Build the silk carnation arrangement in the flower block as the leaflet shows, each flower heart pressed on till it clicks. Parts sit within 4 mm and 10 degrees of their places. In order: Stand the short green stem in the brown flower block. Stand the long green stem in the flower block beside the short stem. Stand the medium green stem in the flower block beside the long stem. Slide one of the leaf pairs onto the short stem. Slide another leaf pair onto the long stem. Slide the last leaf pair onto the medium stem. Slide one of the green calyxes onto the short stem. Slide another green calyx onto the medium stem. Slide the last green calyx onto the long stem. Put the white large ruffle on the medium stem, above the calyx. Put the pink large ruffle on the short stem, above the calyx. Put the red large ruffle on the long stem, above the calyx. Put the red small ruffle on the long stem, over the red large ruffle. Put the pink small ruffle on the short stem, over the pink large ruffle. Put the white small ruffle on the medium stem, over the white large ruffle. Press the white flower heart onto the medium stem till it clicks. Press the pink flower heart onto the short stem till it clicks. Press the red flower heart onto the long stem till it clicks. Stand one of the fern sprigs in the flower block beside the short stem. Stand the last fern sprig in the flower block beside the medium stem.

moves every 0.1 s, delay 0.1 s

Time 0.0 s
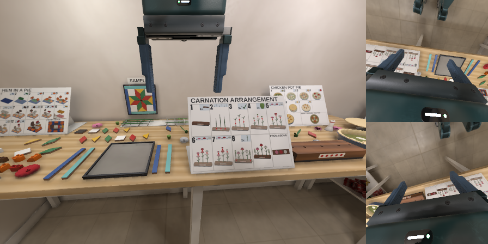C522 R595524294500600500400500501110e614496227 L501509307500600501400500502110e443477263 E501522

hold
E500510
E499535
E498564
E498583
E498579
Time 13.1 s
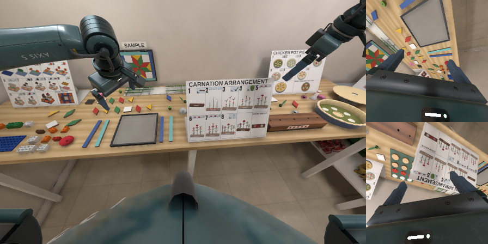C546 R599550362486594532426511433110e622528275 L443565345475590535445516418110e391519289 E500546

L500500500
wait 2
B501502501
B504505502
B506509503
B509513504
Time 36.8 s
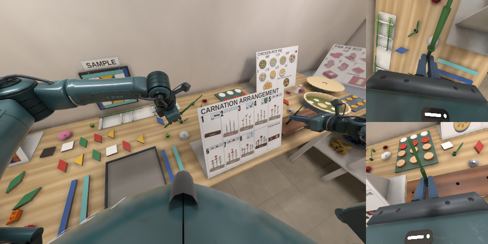C546 R639612366466552579592500539008e628560257 L492593345515592536541528413007e411541305 E500546

hold
R500500500500500500514
hold
hold
hold
R501499499
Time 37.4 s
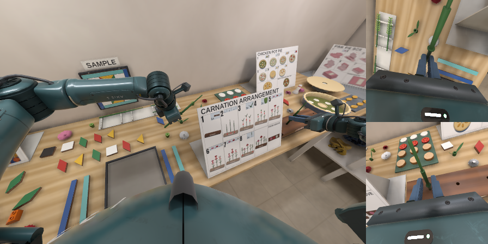C546 R639612366466552579592500539022e628560257 L492593345515592536541528413007e411541305 E500546

R504494491
R507487483
R509473481499503502500
R510461483498505505504
R508453490497508508500
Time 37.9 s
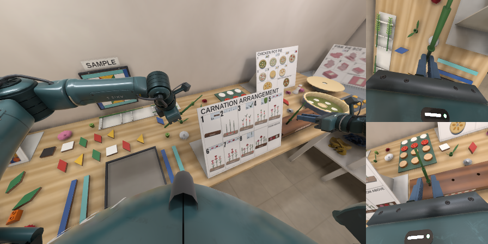C546 R642603360468552579593503536022e631554250 L492593345515592536541528413007e411541305 E500546

R504450497496510510500
R496452501495511511500
R489456503495512512503
R482461506495513512500
R477466508495514512500
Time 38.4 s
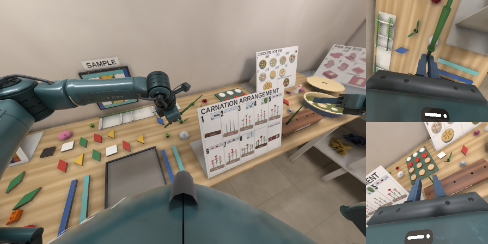C546 R641578359475553581596523515029e634542242 L492593345515592536541528413007e411541305 E500546

R475470509495514513500
R475472508495513513503
R478474507495513513500
R481475507495514513500
R483476506495514513500
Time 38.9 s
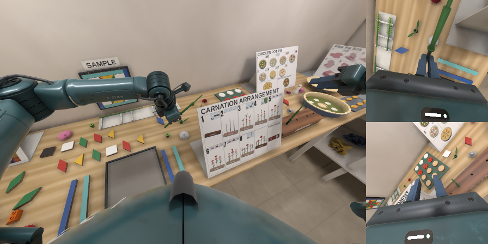C546 R629562363483557581589544487032e634540243 L492593345515592536541528413007e411541305 E500546

R485477505495513512500e499500512
R489478503495513512500e499498512
R491480502496513512503
R493485502496510509500
R496490502497507506500
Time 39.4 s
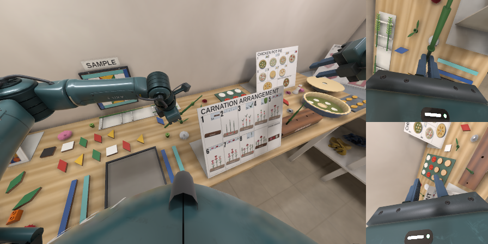C546 R622550365491561579571560462035e633541249 L492594345515592536541528413007e411541305 E500546

R498495501499503504500
hold
R501500500500500500500
hold
B500501501
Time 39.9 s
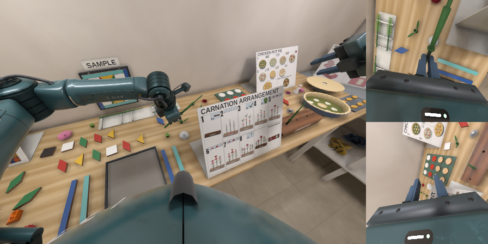C546 R621548366492562578566562458035e633541252 L492593345515592536541528413007e411541305 E500546

B500503506
B500507516
B500512527
B500518538
R498499500 B499523548
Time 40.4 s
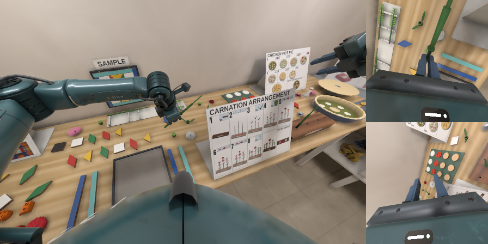C546 R621548366491562578566562458035e634541250 L492593345515592536541528413007e413541307 E500546

B499526557
B499529564
B498532570
B498534574
B498535576
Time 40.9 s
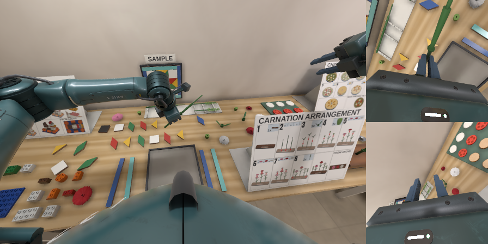C546 R621548366491562578566562458035e635541248 L492594345515592536541528413007e415541308 E500546

B498535577
B498534577
B498533574
B498532569
B499529563
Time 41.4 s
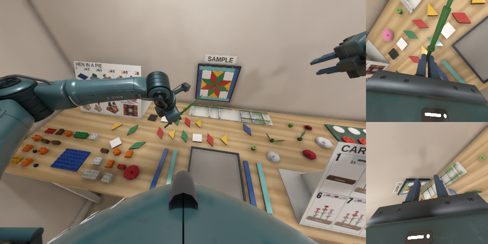C546 R621548366492562578567562458035e635541248 L492594345515592536541528413007e415541307 E500546

B499525556
B499521548
B500517538
B500512527
B500507516
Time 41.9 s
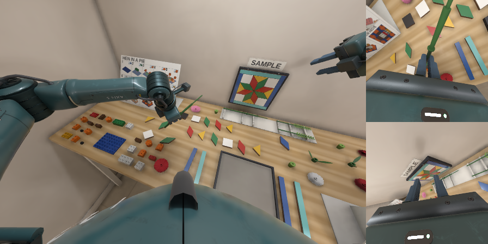C546 R621547366492562578567562458035e634541251 L492593345515592536541528413007e413541306 E500546

hold
hold
hold
hold
hold
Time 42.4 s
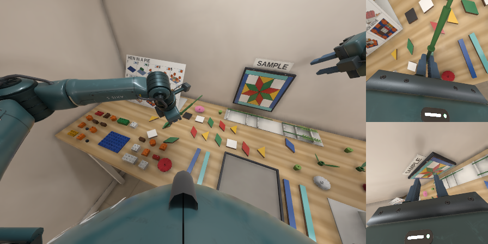C546 R621548366492562578567562458035e632541252 L492593345515592536541528413007e411541305 E500546

hold
Re501497498
Re501494498
R500501500e501492497 Le500499501
Re501492497 Le500500501
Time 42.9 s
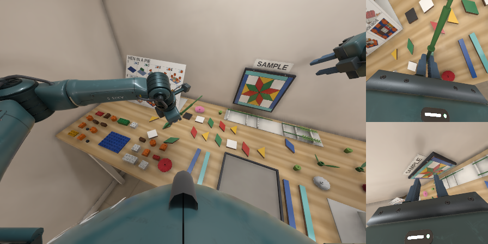C546 R621548366492562578567562458035e633541252 L492594345515592536541528413007e411542305 E500546

hold
R500501499500500501500e500494498 Le500500501
Re500493497 Le500500501
R500500500
Re500496499 Le500500501
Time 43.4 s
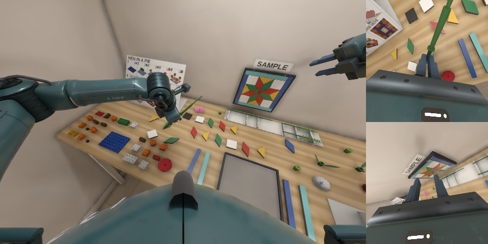C546 R621548365491562578566562458035e633537250 L492594345515592536541528413007e411541305 E500546

hold
hold
hold
hold
R496509503499503502500
R491519506498506505500
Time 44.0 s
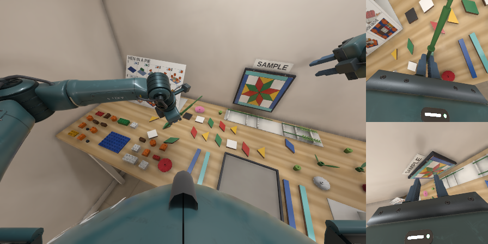C546 R621548366491562578567562458035e633536250 L492594345515592536541528413007e411542305 E500546

R486529510496509509500
R483537513495512511500
R481541514495513511500
R481541513496513511500e495502517 Le500500501
R481542513495513512500
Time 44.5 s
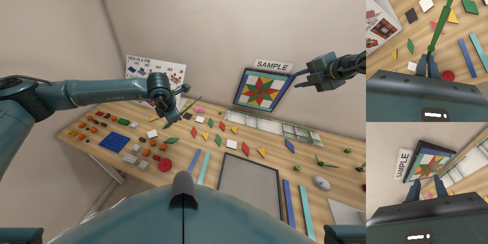C546 R613565371495566575547568443035e632538256 L492594345515592536541528413007e411542305 E500546

R481540514495513512500
R481542513495513512500
R481542513495513512500
R481542513495513512500
R481541513495514512500
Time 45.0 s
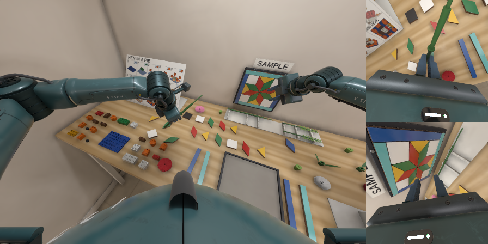C546 R603587378498572569515569429035e627541268 L492593345515592536541528413007e411541305 E500546

R481541513495514512500
R481541514496513511500e482512526
R481540513496513511500e481514524
R482537512496512511500e481516521
R485530510496509509500
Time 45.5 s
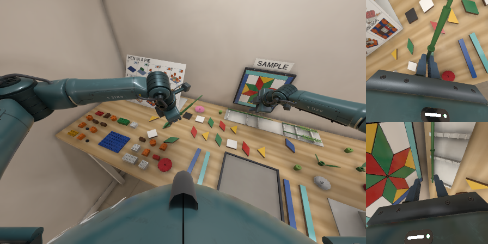C546 R592610386498577563482562424035e618548281 L492593345515592536541528413007e411541305 E500546

R490521507497507506500
R495510503
hold
R500500500
R500500500500500500500
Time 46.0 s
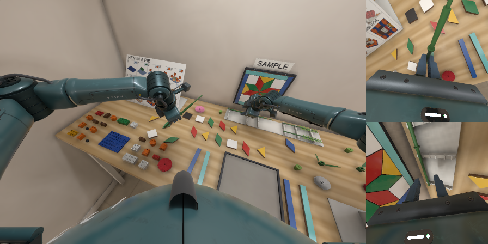C546 R587620389497580560468556424035e612553287 L492593345515592536541528413007e411541305 E500546

hold
hold
hold
R501500500
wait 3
R499505506500500500490
R499511512500500500482
R498514516
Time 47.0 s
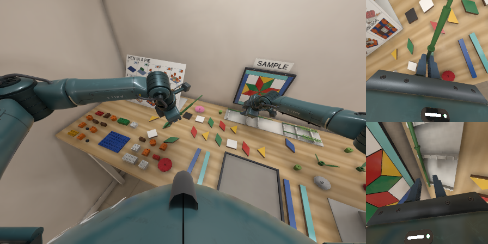C546 R587622391497580560468556424025e611554288 L492593345515592536541528413007e411541305 E500546

R498515516500499500495
R498513513
R500511510
R500510509
R499509507
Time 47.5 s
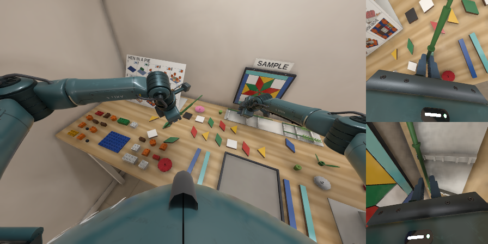C546 R586629398496580560468556423015e602559294 L492593345515592536541528413007e411541305 E500546

R500505504
hold
hold
R501502500500501500485
hold
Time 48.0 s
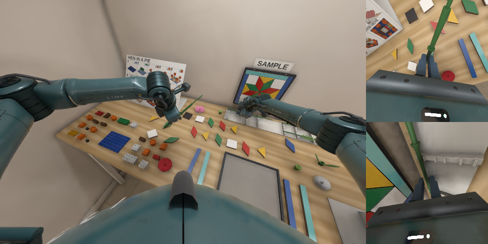C546 R586630399496580560468556423015e599561296 L492593345515592536541528413007e411541305 E500546

hold
R499500500
hold
hold
hold
R498490496
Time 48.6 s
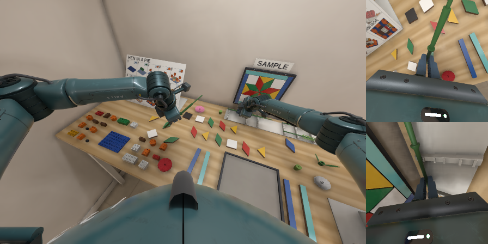C546 R586631399496580560468556424007e599561296 L492593345515592536541528413007e411541305 E500546

R495478491501498499500
R489469484503494496500
R481466478504489493500
R473466474506482488500
R468467471509477485500
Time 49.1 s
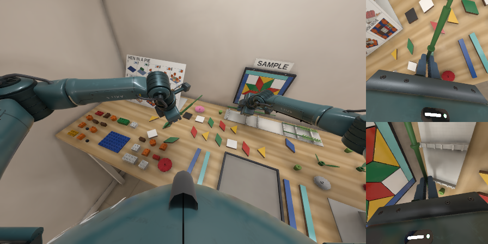C546 R581619393496578563478561424007e609553290 L492593345515592536541528413007e411541305 E500546

R470468469510474483500e521483480
R475468468510472482500e520481479
R484468469511471481500
R494469470511471481500
R504472472511471481500
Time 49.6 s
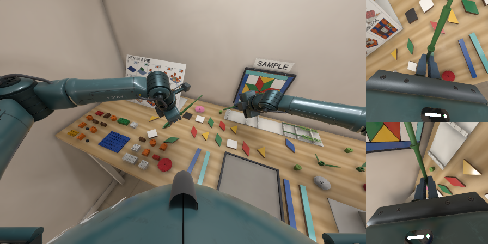C546 R568600376486567573534572440007e621544278 L492593345515592536541528413007e411541305 E500546

R510474475511471482500
R514478482511473483500
R515482488510476484500e510486476 Le500500501
R516487493509478485500e506487482
R517489498508480487500
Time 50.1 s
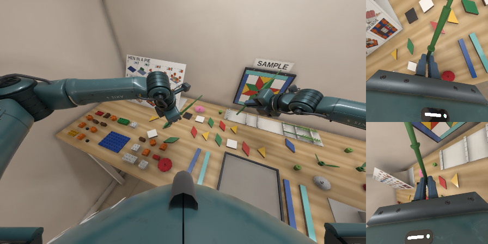C546 R573587364469560574578560483007e630537261 L492593345515592536541528413007e411541305 E500546

R518492500507481487500
R518492501508481487500
R518492501508481487500
R518492500508480487500e502506495
R520491500509478485500e501507498
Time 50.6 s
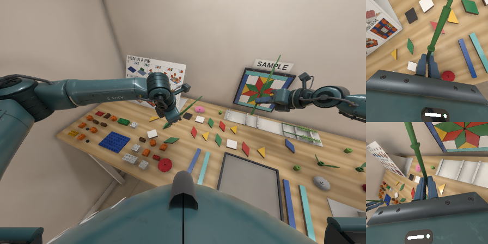C546 R583583364457559569589539522007e632537255 L492594345515592536541528413007e411541305 E500546

R523490501510475483500e500505502
R522490501510476484500
R517492500508481488500
R510496500505488492500
R504498500
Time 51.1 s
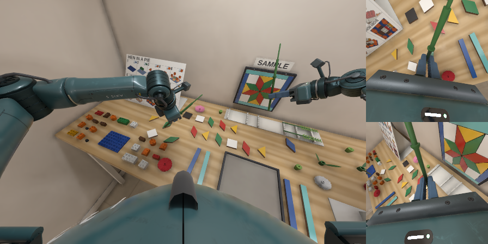C546 R594577364446561558578510562007e632537256 L492593345515592536541528413007e411540305 E500546

hold
hold
hold
B500499500
B499498500
B497497501
